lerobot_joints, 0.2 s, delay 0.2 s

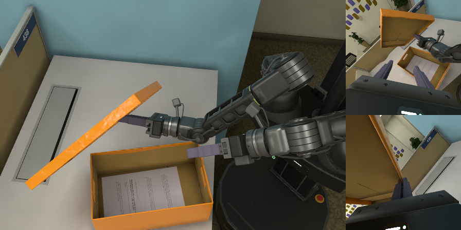R joints -54 57 -65 116 -109 47 22, 628 -382 312, 62 -78 -4, -62 -46 -63, 3. L joints -36 15 -15 87 21 44 83, 591 -57 482, 45 -65 -61, -80 1 -60, 66. Torso joints 542. Camera 964 257 1264, -40 -46 -80, -78 63 3
{"right_j1.pos": -54.5, "right_j2.pos": 57.4, "right_j3.pos": -65.0, "right_j4.pos": 115.7, "right_j5.pos": -108.8, "right_j6.pos": 47.1, "right_j7.pos": 22.3, "right_grip.pos": 3, "left_j1.pos": -36.4, "left_j2.pos": 15.4, "left_j3.pos": -14.8, "left_j4.pos": 86.6, "left_j5.pos": 20.9, "left_j6.pos": 44.3, "left_j7.pos": 83.1, "left_grip.pos": 60, "t1.pos": 541.8}

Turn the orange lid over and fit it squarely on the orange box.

{"right_j1.pos": -55.7, "right_j2.pos": 59.7, "right_j3.pos": -67.8, "right_j4.pos": 120.8, "right_j5.pos": -124.3, "right_j6.pos": 49.0, "right_j7.pos": 23.5, "right_grip.pos": 0, "left_j1.pos": -31.2, "left_j2.pos": 21.0, "left_j3.pos": -11.0, "left_j4.pos": 79.3, "left_j5.pos": 27.2, "left_j6.pos": 50.1, "left_j7.pos": 69.8, "left_grip.pos": 60, "t1.pos": 541.9}
